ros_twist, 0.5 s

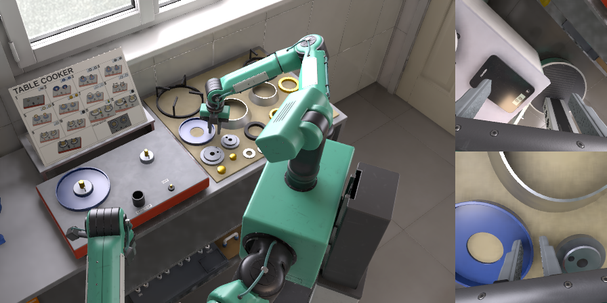R 473 -487 33, 0 0 -100, -97 -26 0, 24. L 406 310 322, 0 0 -100, 0 -100 0, 110. Base. Camera -18 764 1428, 22 -63 -75, -93 -36 3

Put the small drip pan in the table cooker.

right_twist: {linear: {x: -0.001, y: 0.000, z: -0.010}, angular: {x: 0.00, y: 0.00, z: 0.00}}
right_gripper: {position: 0.000}
left_twist: {linear: {x: 0.000, y: 0.000, z: 0.000}, angular: {x: 0.00, y: 0.00, z: 0.00}}
left_gripper: {position: 0.110}
cmd_vel: {linear: {x: 0.000, y: 0.000}, angular: {z: 0.000}}
